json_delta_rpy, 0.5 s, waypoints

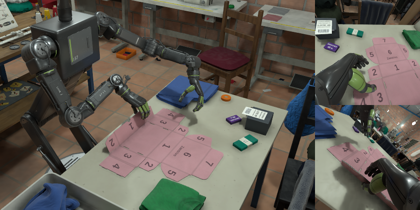R 386 87 55, 19 2 -98, 97 15 19, 27, tips 15 26 124, 21 68 125, 4 68 125, -12 69 121, -28 71 109. L 588 205 121, -27 -65 -71, -94 0 35, 70, tips 15 -4 125, 22 -90 126, 4 -89 125, -13 -89 121, -27 -92 108. Base. Camera 1168 -1151 1059, -41 73 -54, 87 50 2

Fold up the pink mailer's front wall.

{"right": {"position": {"x": 2.9, "y": -0.3, "z": -6.1}, "grip": 0.11, "thumb": {"thumb_x": 0.1, "thumb_y": 7.5, "thumb_z": 0.8}, "index": {"index_x": 0.0, "index_y": -9.2, "index_z": 0.1}, "middle": {"middle_x": 0.0, "middle_y": -9.3, "middle_z": 0.1}, "ring": {"ring_x": 0.0, "ring_y": -9.3, "ring_z": 0.0}, "little": {"little_x": -0.1, "little_y": -9.4, "little_z": 0.0}}, "left": {"position": {"x": 27.1, "y": 5.6, "z": -6.7}, "rotation": {"roll": -6.5, "pitch": 11.7, "yaw": 16.8}, "thumb": {"thumb_x": 0.1, "thumb_y": 0.0, "thumb_z": 0.0}, "index": {"index_x": 0.0, "index_y": -0.1, "index_z": 0.0}, "middle": {"middle_x": 0.3, "middle_y": -0.4, "middle_z": 0.7}, "ring": {"ring_x": 0.0, "ring_y": -0.1, "ring_z": 0.0}, "little": {"little_x": 0.2, "little_y": -0.3, "little_z": 0.6}}}
